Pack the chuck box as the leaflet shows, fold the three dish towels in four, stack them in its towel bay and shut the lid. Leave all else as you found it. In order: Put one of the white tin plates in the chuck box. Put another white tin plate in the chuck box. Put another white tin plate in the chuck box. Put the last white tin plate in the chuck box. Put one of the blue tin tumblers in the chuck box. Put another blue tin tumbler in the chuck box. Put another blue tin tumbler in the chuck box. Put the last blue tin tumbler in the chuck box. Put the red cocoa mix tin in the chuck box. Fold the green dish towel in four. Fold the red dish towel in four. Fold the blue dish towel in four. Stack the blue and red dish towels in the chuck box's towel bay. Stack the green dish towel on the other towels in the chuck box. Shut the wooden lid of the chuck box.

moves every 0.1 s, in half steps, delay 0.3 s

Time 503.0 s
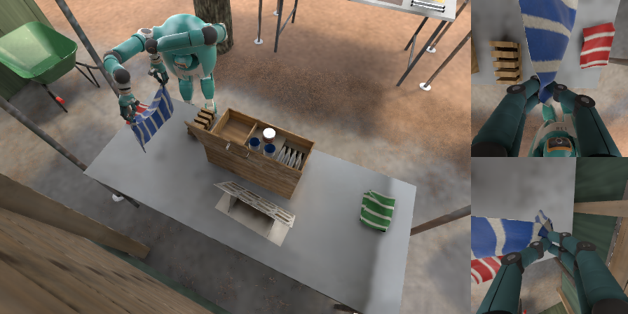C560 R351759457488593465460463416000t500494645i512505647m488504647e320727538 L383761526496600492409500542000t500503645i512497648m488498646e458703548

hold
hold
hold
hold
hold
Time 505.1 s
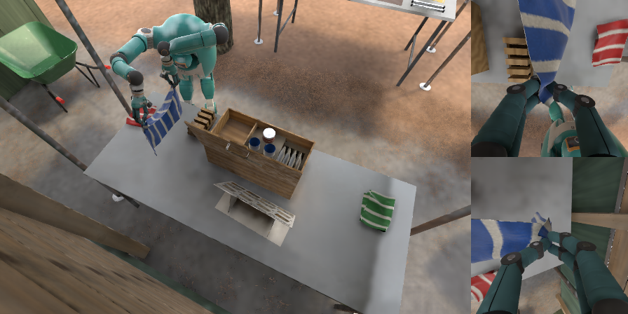C560 R368761453489590458460457419000t500494645i512505646m488504647e329729535 L401762522496600492409500542000t500503645i512497648m488498646e473703549

R546512492493498499500 L548508491e541502511
R538516493495500498500 L541514494
R517522499e504506498 L518520501
R496526506501500497500 L497526508
R482530509504500498500 L485528511
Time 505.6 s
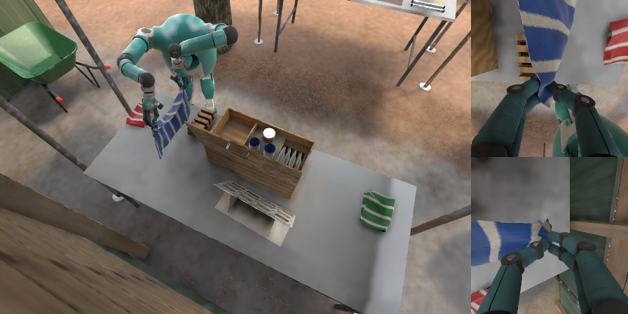C560 R382763450491587452460453421000t500494645i512505646m488504647e339730533 L415764519496600492409500542000t500503645i512497648m488498646e486705550

R480534510 L481532512
R477532512504500500500 L476532514
R469536515506500500500 L470536517
R463538515506500500500 L464538517
R461540516506500500500 L462540518
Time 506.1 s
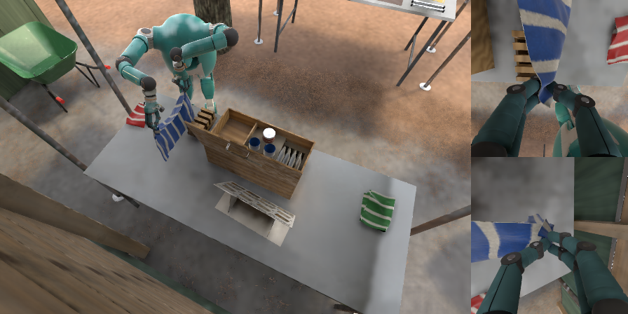C560 R380771452492588453460454421000t500494645i512505646m488504647e336733532 L413772522496600492409500542000t500503645i512498648m488498646e486707549

R462542518506500500500 L462540518
R462542518506500500500 L463540520
R462540518506500500500 L461540521502500499500
R461540516506500500500e463510511 L461540521
R463542515504500500500 L462540518e459512491
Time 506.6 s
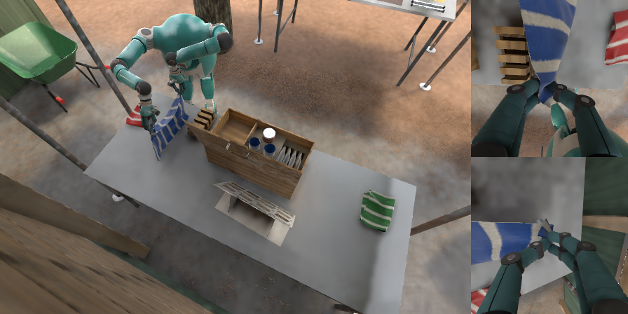C560 R370782456492591458460459418000t500494645i512505646m488504647e325739534 L403782526497600492409500542000t500503645i512498648m488498646e478710545

R464540517504500500500 L462540518501500502500e462512492
R462538518506500500500 L460538519501500502500e458514492
R462542518507500501500 L463542520
R461542516507502501500 L463542520502500499500
R465536515504502500500 L465536519
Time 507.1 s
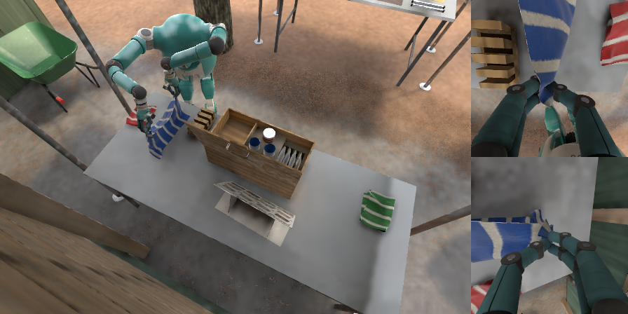C560 R360793461492592463460463416000t500494645i512505646m488504647e315743537 L393793531497600493409500542000t500503645i512498648m488498646e467714542

R479524511 L477522512
R493508503502500499500
R500500500
hold
hold
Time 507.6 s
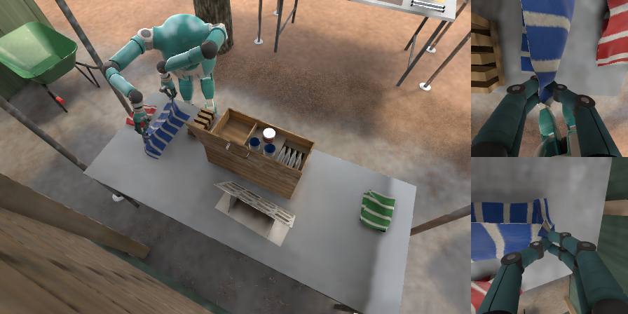C560 R352802465491594467459466415000t500494645i512505646m488504647e308747541 L385802535497600494409500542000t500503645i512498648m488498645e457719541

hold
hold
R499500498
hold
L500502500
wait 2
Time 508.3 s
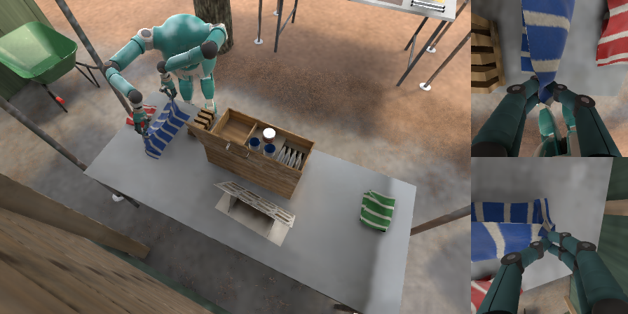C560 R352802465491594467459467415000t500494645i512505646m488504647e308747541 L385802535497600494409500542000t500503645i512497648m488498645e457719541

hold
R491510504 L493510503
R480520508503500501500 L485520506502500499500
R472524510504500500500 L482526509
R473522509506500500500 L482526508502500499500
R476524510 L482528508
